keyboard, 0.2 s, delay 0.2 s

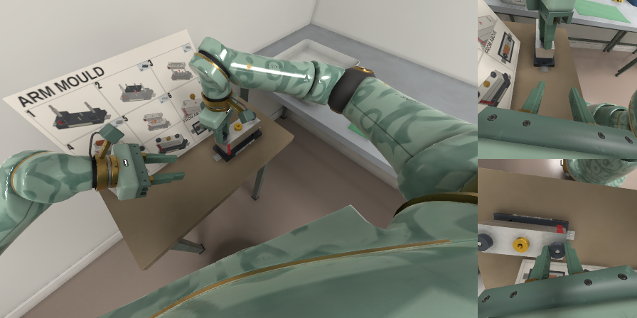R -48 391 314, 0 100 0, -45 0 -89, 25. L -158 366 194, 70 60 39, 49 0 -87, 45. Base. Camera 481, 0 86 51, 100 0 0

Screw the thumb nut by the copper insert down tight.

R> q7 z10
